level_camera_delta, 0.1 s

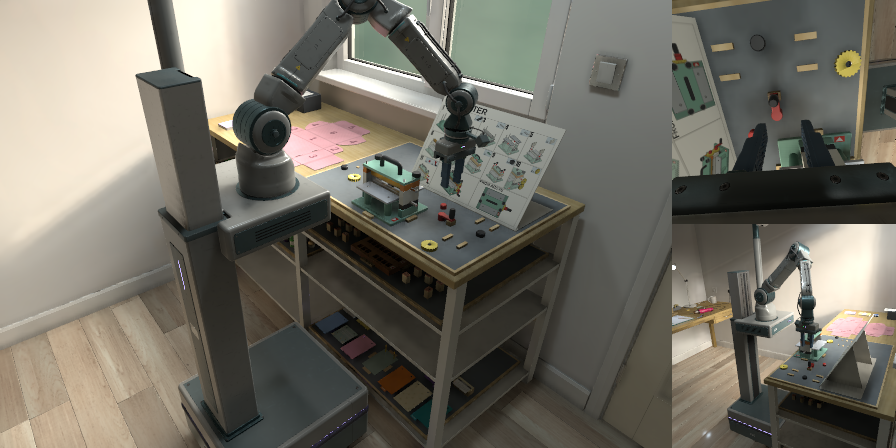R 305 582 1172, -1 100 0, -81 -1 -59, 37. Base. Camera 738, -1 52 85, 100 2 0

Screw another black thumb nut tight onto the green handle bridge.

R523511484500456499500 B500500500
